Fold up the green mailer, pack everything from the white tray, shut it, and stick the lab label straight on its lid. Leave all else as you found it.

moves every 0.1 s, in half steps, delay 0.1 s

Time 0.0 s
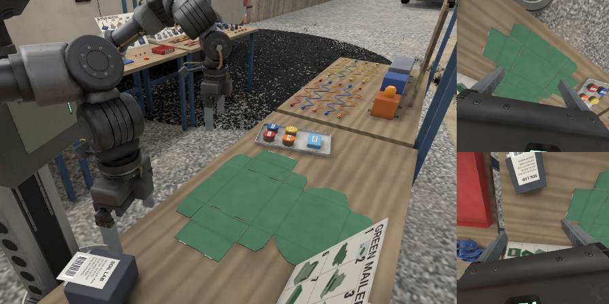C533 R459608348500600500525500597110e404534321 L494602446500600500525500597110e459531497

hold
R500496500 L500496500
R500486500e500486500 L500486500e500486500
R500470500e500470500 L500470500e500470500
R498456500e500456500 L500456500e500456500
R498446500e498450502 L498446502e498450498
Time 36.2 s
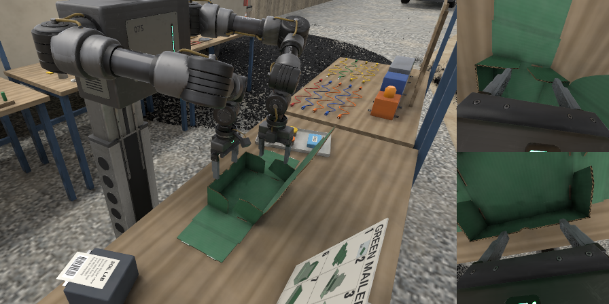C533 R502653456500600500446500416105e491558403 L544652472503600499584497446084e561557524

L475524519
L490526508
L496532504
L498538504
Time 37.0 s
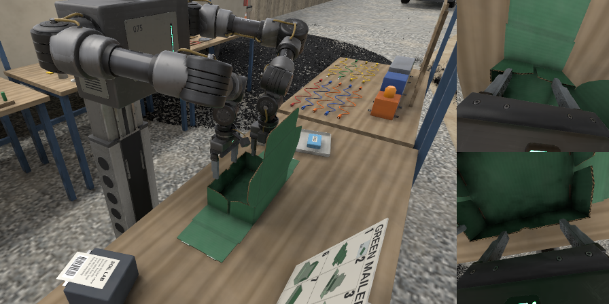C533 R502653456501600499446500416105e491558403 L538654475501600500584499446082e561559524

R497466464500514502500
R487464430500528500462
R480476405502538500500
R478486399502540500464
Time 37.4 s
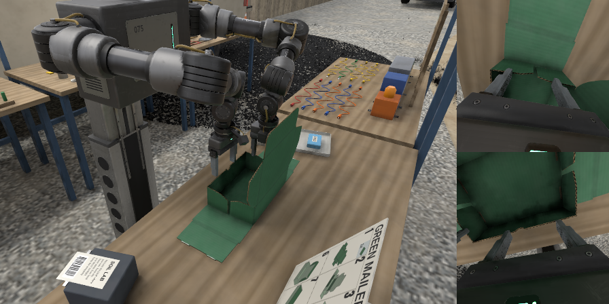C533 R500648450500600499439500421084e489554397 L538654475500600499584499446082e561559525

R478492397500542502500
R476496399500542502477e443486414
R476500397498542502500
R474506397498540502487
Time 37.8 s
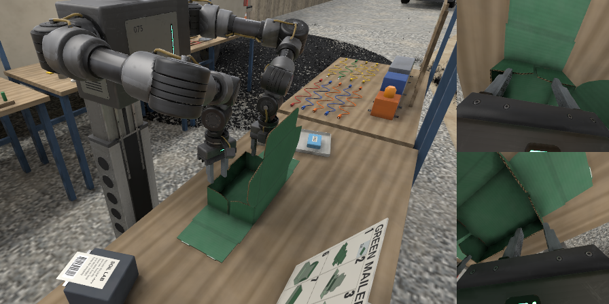C533 R495646431500600500419500441034e479552379 L538654475501600499584499446082e561559525

R474514397498540502500
R474520395498542502491
R472526397496542502500
R472532397496542502489
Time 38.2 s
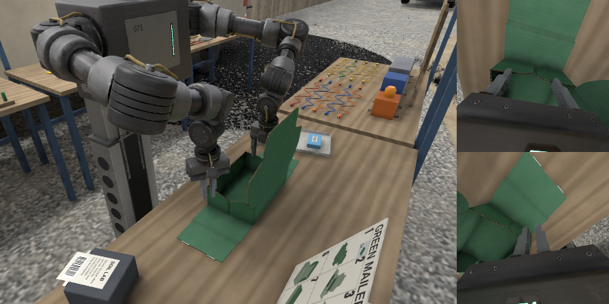C533 R488648409500600499405499469012e461553361 L538654475501600500584499446082e561559525

R472538397494540502500e432514452
R474544399494540502500e434518458
R483560415492538502500e455532476
R491576432492536504500e476546491
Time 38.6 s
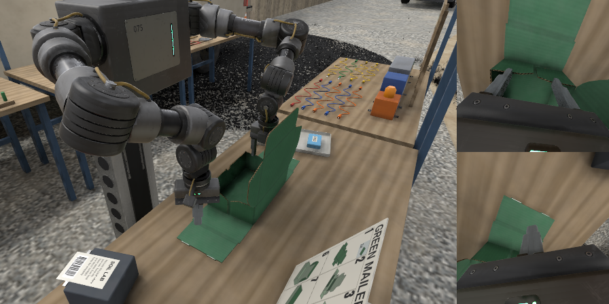C533 R483654392498600496400498492000e451555354 L538654475501600500584499446082e561559525

R500578456492528504500e498548506
R505566474492520502500e506540510 L500538504
R506540490
R506518496
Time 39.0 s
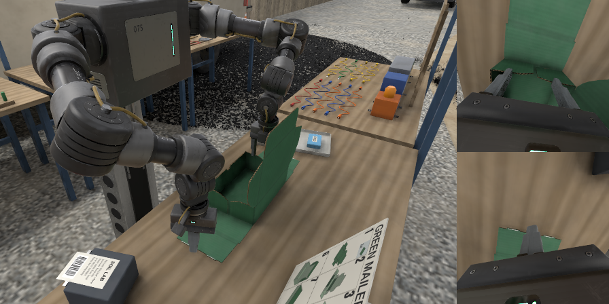C533 R481667382495600492401496512000e449564353 L538654475501600500584499446081e561559525

hold
hold
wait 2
R508502498
R510504498
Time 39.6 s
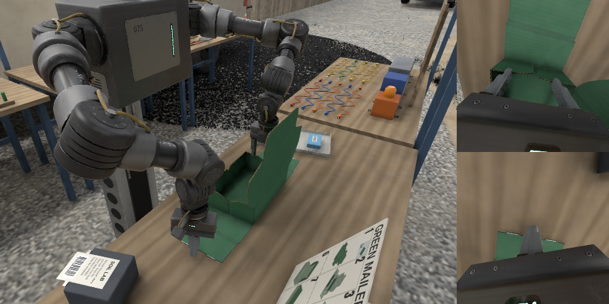C533 R481669381495599491401496513000e449565354 L538654475501600500584499446081e561559525

R510504498
hold
hold
hold
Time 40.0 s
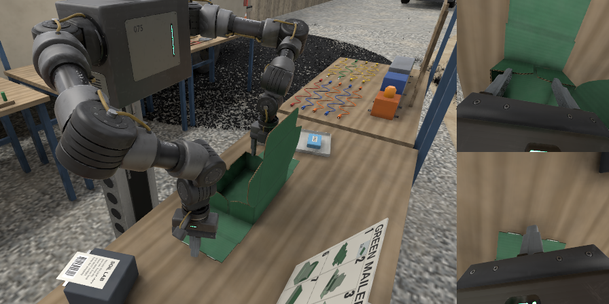C533 R482669381495599491401496513000e450565354 L538654475501600500584499446082e561559525

R506510500
R508516500
R508520502
R508518502
R508514504
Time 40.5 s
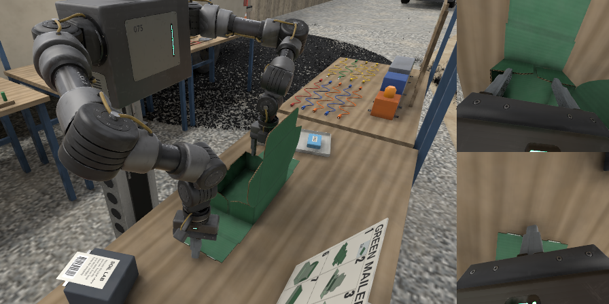C533 R482672381495599491401496513000e450567355 L538654475501600500584499446082e561559525

R508508506
R508504508
R510504508
R510504508
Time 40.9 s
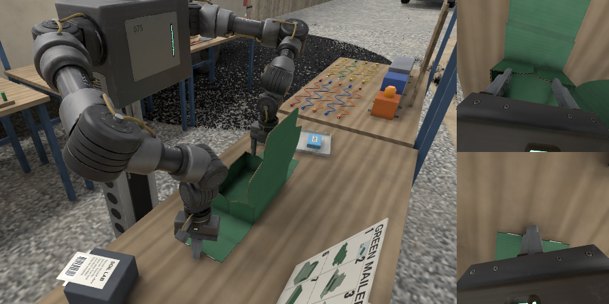C533 R483673382495599490401496514000e451568356 L538654475501600500584499446082e561559525

R510500508
R510488508504502500500
R508474506506504498500
R510462510510508494500
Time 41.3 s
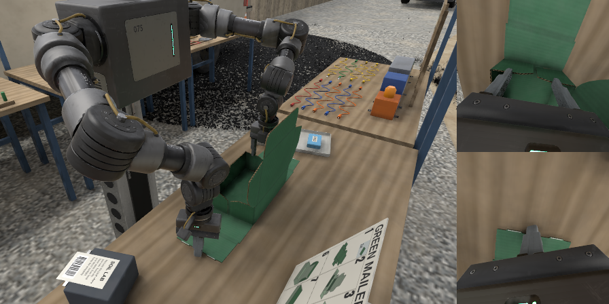C533 R484672384495599491401496514000e452568356 L538654475501600500584499446081e561559525

R513458514512508494500
R519456523514510491500
R523456531514510491500
R532458543516512491500
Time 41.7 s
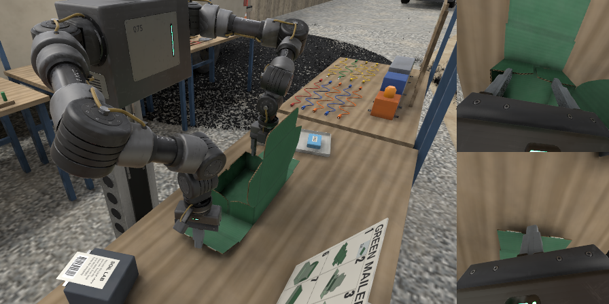C533 R484664385499600497402499519000e448563353 L538654475501600500584499446081e561559525

R532462545516514491500
R517482519518516491500e469494483
R495506482518518493500e439502470
R480530457520520493500
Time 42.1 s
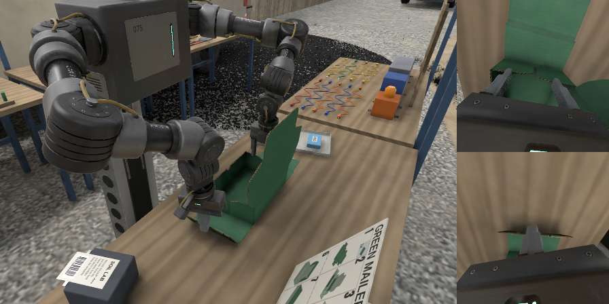C533 R488656392505600506404503528000e445560351 L538654475501600500584499446081e561559525

R482544455520520491500
R487556462522520491500
R495556472524520493500
R499552480522520493500
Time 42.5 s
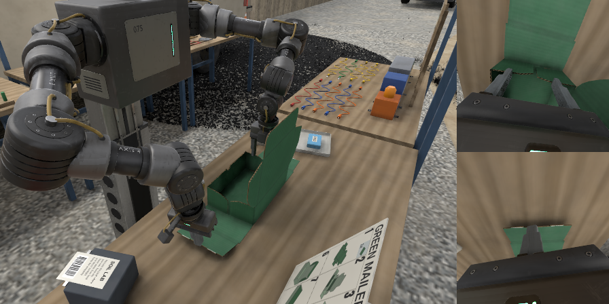C533 R484663384512598518409503540000e431565346 L538654475501600500584499446082e561559525

R501544486518516493500
R504528492512510496500
hold
hold
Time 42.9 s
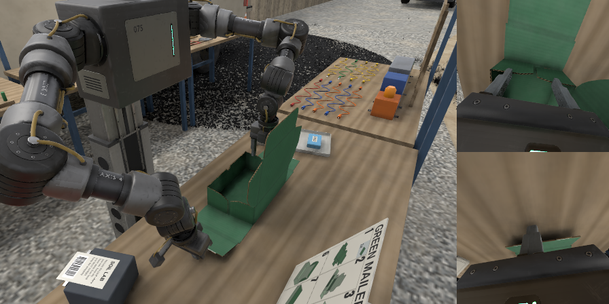C533 R483672381518594528414501550000e423571345 L538654475501600500584499446082e561559525

hold
hold
R513498518504504500500
R521492535508506498500
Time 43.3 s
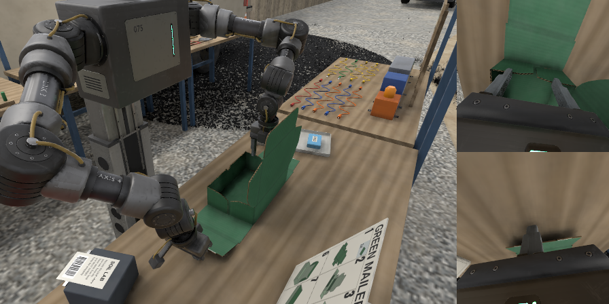C533 R484672381519594529414502551000e423572345 L538654475501600500584499446082e561559525

R526478545510506498500
R528466541510502496500
R534466547508500496500e518488501
R540476555506500498500
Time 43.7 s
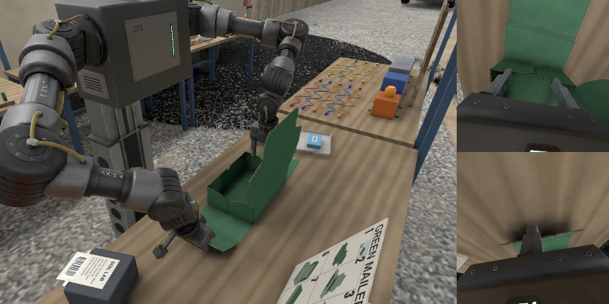C533 R487667389522591534416501554000e424571345 L538654475501600500584499446082e561559525

R544482562
R546480564
R546468562
R546454560502500500500
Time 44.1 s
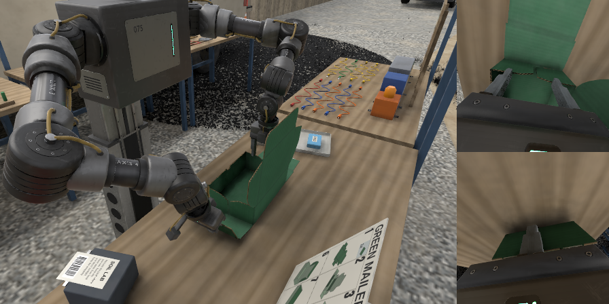C533 R494663399523591535416500554000e431571347 L538654475501600500584499446082e561559525

R544446560
R542446558498500502500e559468518
R542456556492500502500
R542470558488500502500
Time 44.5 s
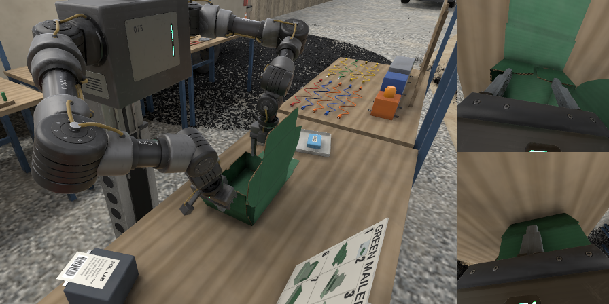C533 R501653411523591535416500554000e441568350 L538654475501600500584499446082e561559525

R544482562486500503500
R544492562484502503500
R542510556476502501500
R540526553468504501500
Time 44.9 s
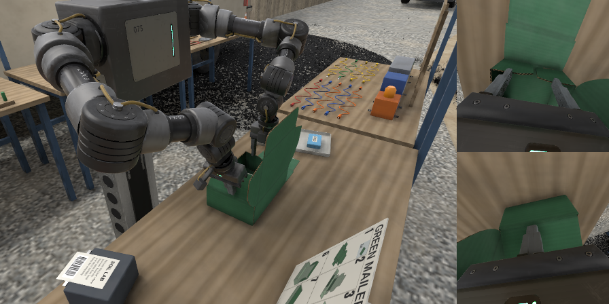C533 R508648422522594527416504554000e457564359 L538654475501600500584499446082e561559525

R536542551464504501500
R534550545464504503500e594510611
R521560525466504503500e572520599
R508564504468504503500e549526578
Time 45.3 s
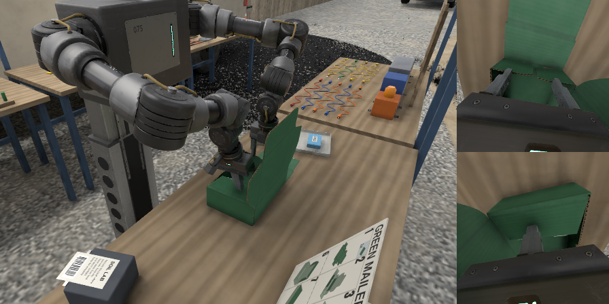C533 R514654432522598505417515554000e476564377 L538654475500600499584499446082e561559524

R493560482474502501500e526526551
R487550470480502501500e511522528
R485540465486502501500e498520506
R485534467490502502500
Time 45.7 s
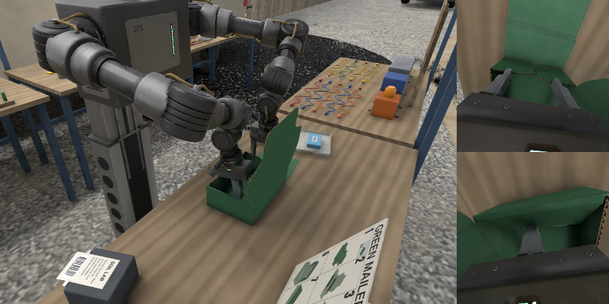C533 R514664431521597487418525552000e483569388 L538654475500600499584499446082e561559525

R487520468
R489506472
R487498470
R483494463 L502538506
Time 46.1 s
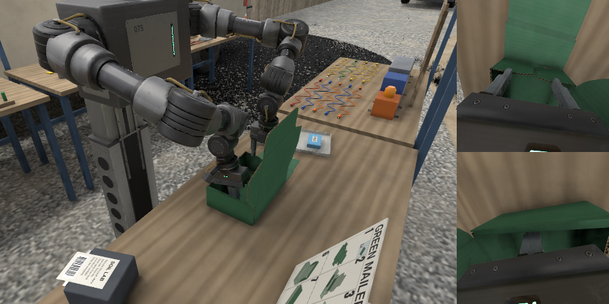C533 R511667427521596484419527552000e481571387 L538654475500600499584499446082e561559525

R482492459
R487494460
R491506470
R497522482
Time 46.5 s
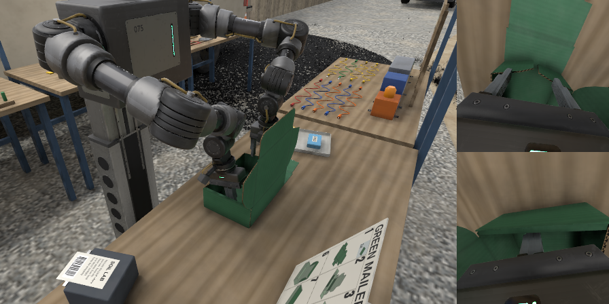C533 R509665423521596485419526552000e479569382 L537655474499600499584500446083e560560525

R498534488 L504536510
R497542486
R497544484
R495542482
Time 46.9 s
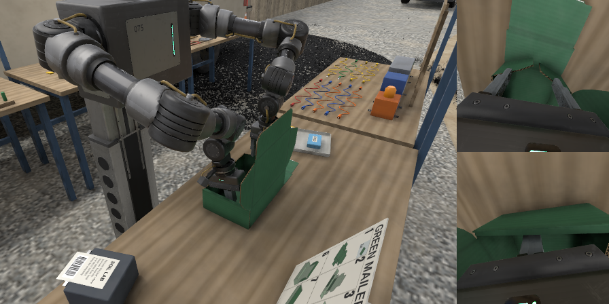C533 R509668423522596484419527552000e478572383 L538655475499600499584501447083e561560525

R495538484
R493534484
R495530484
R504504496500500500514 L504502496500500500500
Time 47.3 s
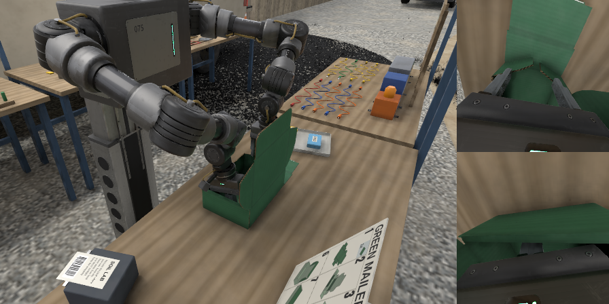C533 R509672424521596484419527552000e478575384 L538655475499600499584501446084e561560525

R504504496500500500505
hold
hold
hold
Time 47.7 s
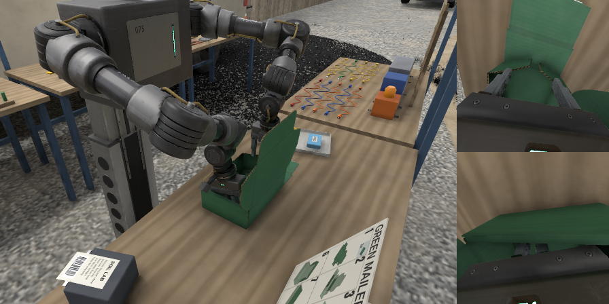C533 R510672423522596485419526552007e478574383 L538654474498600499584501446084e561559525

hold
L498514492500502500500
L491516482500506500500
L485518471
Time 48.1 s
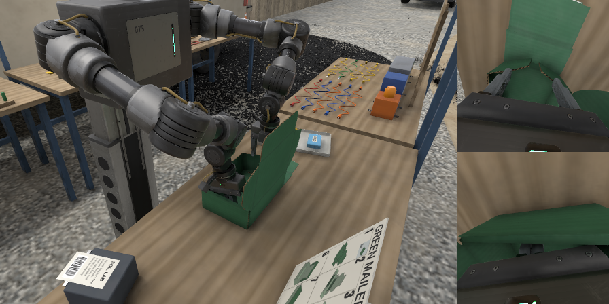C533 R509672423522596485419526552000e478575383 L538654474499600499584501446083e561559524

L481516467
L481510467
L483502471
L481496465
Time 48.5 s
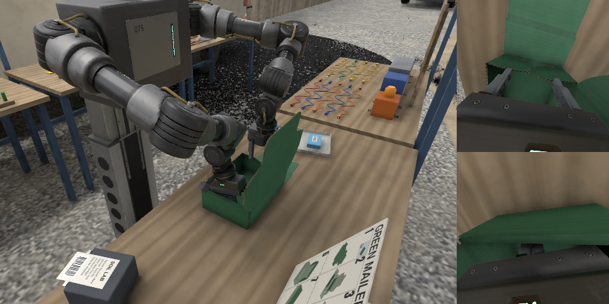C533 R509672423522596485419527552000e478575383 L535654468499600499583500444084e559560518

L476494457
L474514455
L479540461
L485564473
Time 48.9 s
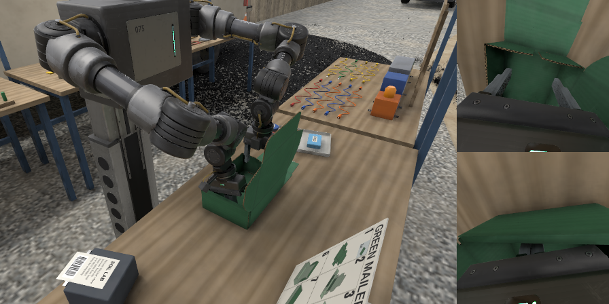C533 R509672423521596485419526552000e478575383 L530653461499600499583501444084e556560511

L491572484e481544477
L496568490
L498558494
L498542496
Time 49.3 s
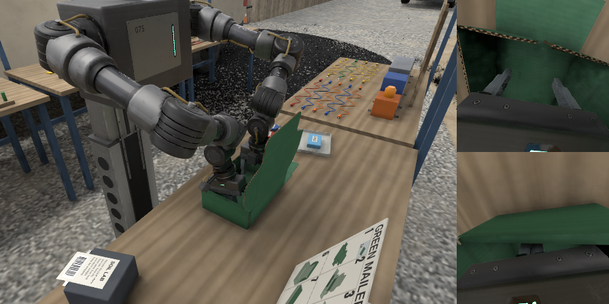C533 R509672423521596485419526552000e478575383 L528666457498600499583501444084e552569506

L500528498
L502520500500500500500
L500518500
L500520500
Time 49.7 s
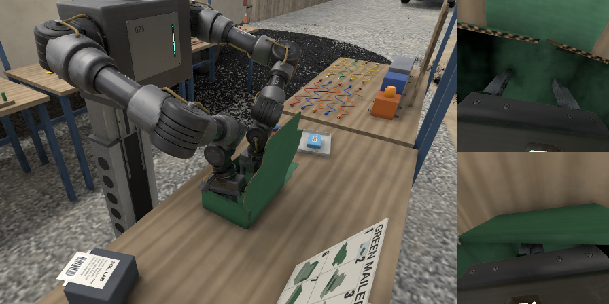C533 R509672423521596485419526552000e478575383 L528672456498600499583501444083e551573505

R502504498 L500524500
R498496496500502502500
R494488492500504502500 L502524502
R492484488500506502500 L502524504
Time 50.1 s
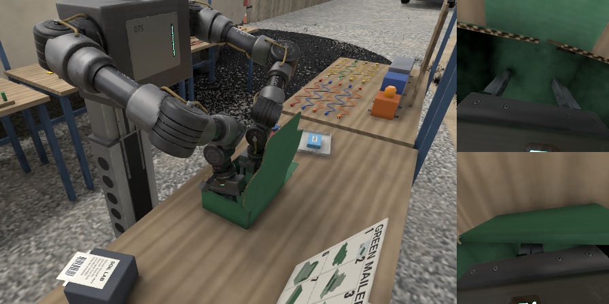C533 R509672423522596484419527552000e478575383 L528672456499600499583500444084e550573505

R491484484 L504524506
R489488482
R489488480 L506524508
R485492477498502502500
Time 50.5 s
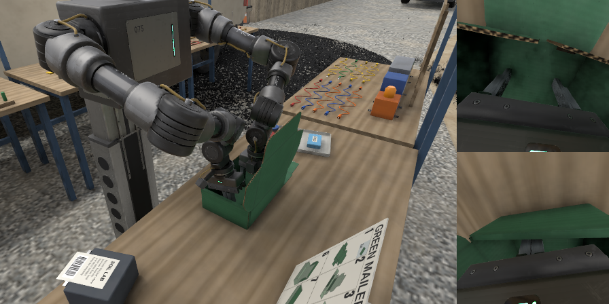C533 R507668423522596485420526554000e477572381 L528672456499600499583500444084e551574505

R485494475
R485494473
R485496473
R508504504500500500500 L502502498500500500500
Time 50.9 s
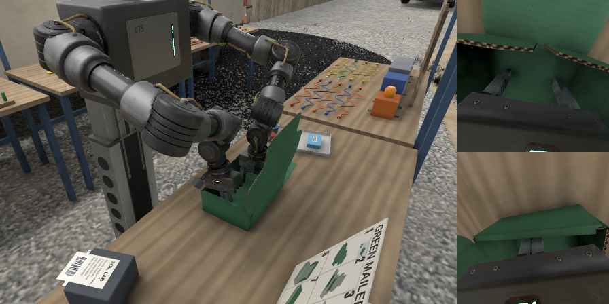C533 R505666420522596485421526555000e475571378 L528672456499600498583500444084e551573505

hold
hold
hold
hold
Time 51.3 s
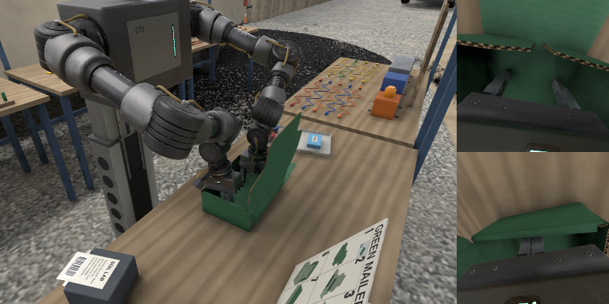C533 R506667421522596486421526555000e475572379 L528672455499600498583500444084e551573505

R500500496498496502500 L500506502
R500502492496494502500 L500510502
R502502488496492504500 L500512502
R502502488496492504500 L500516502
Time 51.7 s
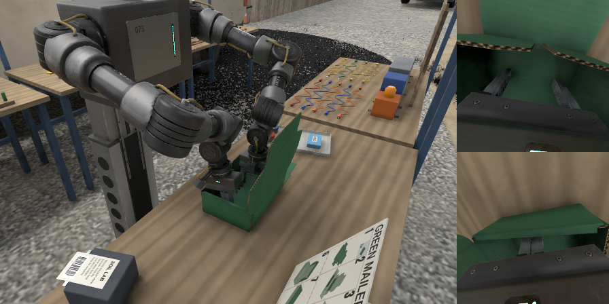C533 R506666420521596485419526553000e476571379 L528672455499600498583500444084e551573505

R497502484
R493502482 L500516504
R489500476 L502516506
R489500476
